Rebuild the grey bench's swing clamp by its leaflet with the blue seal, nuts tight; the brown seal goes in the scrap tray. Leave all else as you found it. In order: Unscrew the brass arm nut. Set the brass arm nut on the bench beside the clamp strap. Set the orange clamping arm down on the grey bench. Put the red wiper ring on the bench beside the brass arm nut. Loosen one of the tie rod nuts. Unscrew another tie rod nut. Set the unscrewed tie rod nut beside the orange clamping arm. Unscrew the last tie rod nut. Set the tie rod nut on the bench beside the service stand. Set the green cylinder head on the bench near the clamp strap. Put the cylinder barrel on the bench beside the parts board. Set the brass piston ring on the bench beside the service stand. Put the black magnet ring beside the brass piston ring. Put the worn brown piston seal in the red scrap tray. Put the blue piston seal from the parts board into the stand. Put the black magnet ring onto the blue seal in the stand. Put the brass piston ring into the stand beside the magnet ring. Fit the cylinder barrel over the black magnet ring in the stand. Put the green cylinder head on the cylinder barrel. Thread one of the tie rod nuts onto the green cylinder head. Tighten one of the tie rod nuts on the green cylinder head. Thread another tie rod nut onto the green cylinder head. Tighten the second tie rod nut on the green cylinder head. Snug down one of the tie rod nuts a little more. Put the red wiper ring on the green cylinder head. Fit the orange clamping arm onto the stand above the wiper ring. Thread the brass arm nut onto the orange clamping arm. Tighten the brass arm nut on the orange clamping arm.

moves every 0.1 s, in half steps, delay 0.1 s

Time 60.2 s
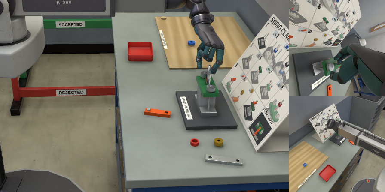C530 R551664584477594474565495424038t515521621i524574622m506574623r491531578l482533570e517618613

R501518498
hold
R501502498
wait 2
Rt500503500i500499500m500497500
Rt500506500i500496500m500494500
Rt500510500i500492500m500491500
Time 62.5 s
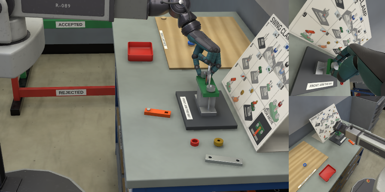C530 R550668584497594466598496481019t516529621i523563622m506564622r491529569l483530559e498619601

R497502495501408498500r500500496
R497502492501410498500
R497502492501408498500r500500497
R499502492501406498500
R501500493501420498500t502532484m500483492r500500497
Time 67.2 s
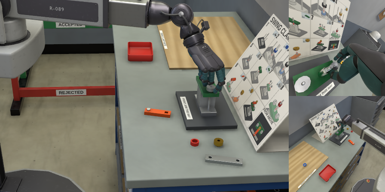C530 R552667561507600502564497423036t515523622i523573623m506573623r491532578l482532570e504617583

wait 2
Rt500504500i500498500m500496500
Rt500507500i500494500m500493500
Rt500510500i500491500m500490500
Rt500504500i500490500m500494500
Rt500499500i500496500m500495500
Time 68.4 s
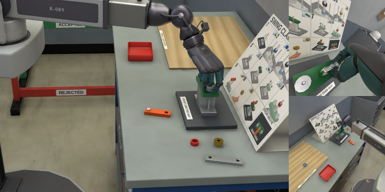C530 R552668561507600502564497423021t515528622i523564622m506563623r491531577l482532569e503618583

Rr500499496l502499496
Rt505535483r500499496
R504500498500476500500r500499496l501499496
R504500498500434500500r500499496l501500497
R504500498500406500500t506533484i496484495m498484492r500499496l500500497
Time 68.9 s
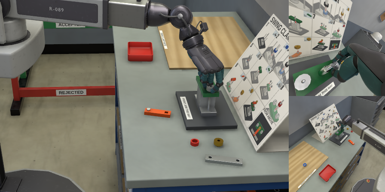C530 R552668561506600503574497433019t514529621i525563622m507563622r492529571l484530562e500618578

R503500497500400500500t506530486i496485495m498485493r500499496
R503500497501396498500t505528488i497486496m499486494r500499496l500500498
R503500500503392500500m501488495r500499496l500501498
R504500501503388500500t502527489r500500496
R504500501503386500500t502530487i498483495m500486494l500501499
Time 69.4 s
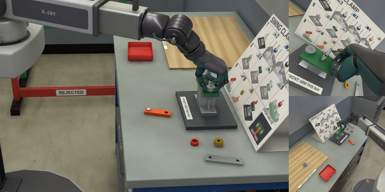C530 R552668561501600506599498515019t517530621i523565623m505562622r492528567l483530558e501618558

R502500501503396500500t502528488i498484495m499487494
R500500500503438500500t502527489i498485496m499488495r500501498
Rt501526490i498486496r500501498
Rm500489495l501500500
Rt501523491i498487496m500490495
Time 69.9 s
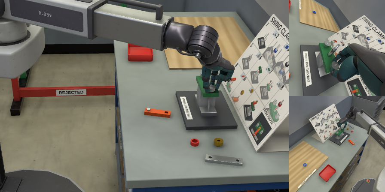C530 R552667561498600507565496576019t516529622i524564623m505562622r492529564l483531557e516618544

Rt501517494i498490498m500492497
R500500500t501505498i499497499m500497499r499500500l500500501
Rt501500500i500501500m499500500r500500501
Rt500499500m500501500r500500501
R500498500i500501500r500500499
R500490500t500499500i500501500m500501500r500500499
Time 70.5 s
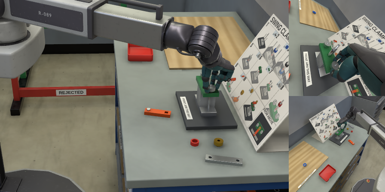C530 R552667561497600507565496576023t516527622i524566623m505564623r492529565l483531557e516618544

R500480500t500497500i500503500m500503500
R500472500500502500500t500493499i500507500m500507499r500500503l500500502
R501468498500510500500t500492500i500509500m501510500l500500508
R500466500499526502500t500495500m501507500r499501509l500500506
R497468500497542500500i500502500l500501509
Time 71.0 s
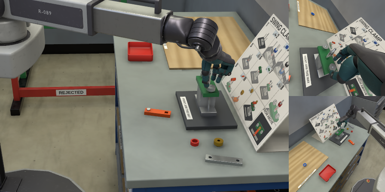C530 R552661561497600507568496574036t516521622i524573623m506571622r492529567l483531559e515613544

R495484503496554499500m500501500r499501506
R493498505496562499500r499502504
R493506502496564499500t500501500r500501503
R493508502493564499500r500501502l500501502
R495508503493564502500l500501502
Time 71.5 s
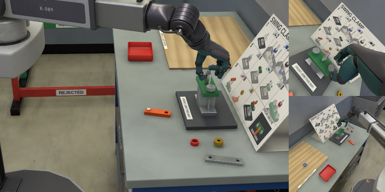C530 R550658561500600504597499524040t516520622i524575623m506575623r491531577l482532568e500610560

R495508503494558500500l500501502
R496506502494544500500
R499504502496530502500
R500502500l500500501
hold
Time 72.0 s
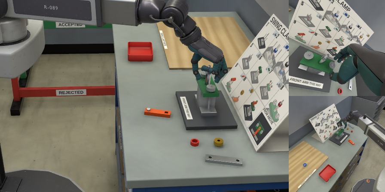C530 R549659562500600500599500483040t516520622i524575623m506575623r491531578l482532570e497610570

R501500498500500500500
hold
Ri500501500
Rt499496501i499506500m500496499
Rt499487502i496515500m499486494
Rt500477501i494523497m499471480
Rt500475499i493522495m500469473
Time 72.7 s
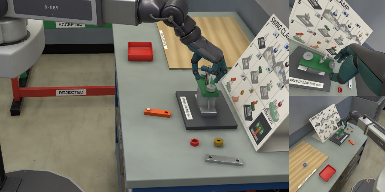C530 R549659562500600500598500482044t515516623i523581623m506570621r491531578l482532570e497610570

Rt500481498i495515496m501477475
Rm501490486
Rm501495492
Rm500498494
R501502498t500503500i500498501
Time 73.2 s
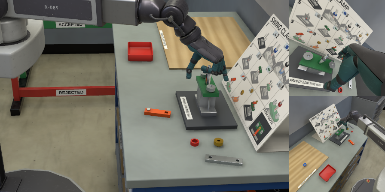C530 R549659562500600500598500482065t515490622i516603619m506537591r491531578l482532570e497610570

R503508500t500506500i499495501
R503514500t500509500i499492502
R501514498t500511500i499491502
R501514498t500511500i500494502
R501512498t500505500i500495501
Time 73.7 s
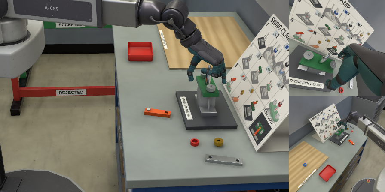C530 R549662562500600500598500482052t515499622i515596620m506537587r491531578l482532570e497612570

R501510498t500504500i500494501
R501512498t500502500i500498500
R501514498t500502500i500499500
R501516498t500502500i500498501
R500516500t500502500
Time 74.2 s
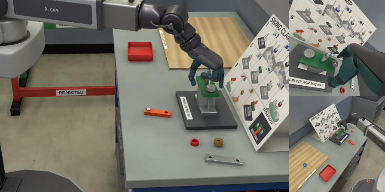C530 R549666562500600500598500482042t515506622i515590622m506537587r491531578l482532570e498616570

hold
hold
R500500500
R487500502
R476500506
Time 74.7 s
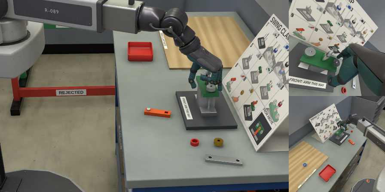C530 R549667562500600500598500482039t515508622i515588622m506537587r491531578l482532570e496617570

R482500511
R491500516
R492500519i501493501
R486500517i501491501
R482500508i500490502
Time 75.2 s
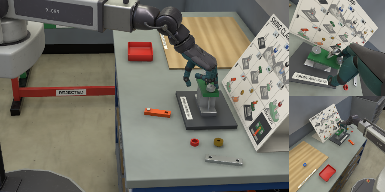C530 R545667566500600500598500482042t515508622i515593621m506537587r491531578l482532570e492617574

R479500500i500490501
R479500490i499490501
R482500482i498491501
R488502474
R495502469i495497500
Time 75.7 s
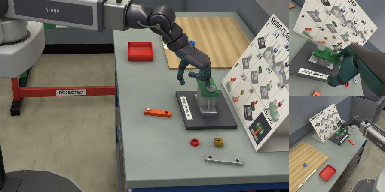C530 R540667566500600500599500483037t515508622i519584623m506537587r491531578l482532570e488617573

R503502469i497502500
R511500472i498505499
R518500479i499507499
R523500485i500507499
R524502497i501506500
